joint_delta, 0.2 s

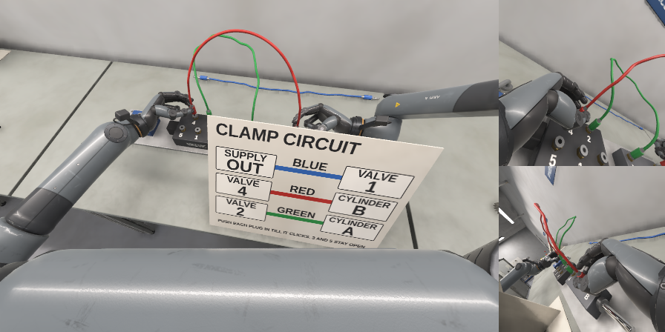R joints 81 70 -122 87 -136 -59 -66, 485 -145 100, -33 92 -22, 93 36 10, 16, tips 18 32 123, 25 66 125, 6 64 124, -14 43 57. L joints -3 52 -14 115 95 -18 32, 562 183 102, 20 -94 -26, -98 -20 -4, 15, tips 18 -33 122, 25 -65 124, 6 -64 124, -14 -42 57. Torso joints 684. Base. Head 0 62. Camera 114 -1 559, 47 0 -88, 0 -100 0

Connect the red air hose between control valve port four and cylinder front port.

R549526480542475553497503t500497500i500500500m500501501r500499505 L514551458530356530652502t499503501i500500500m500500500r500501504 B500500500
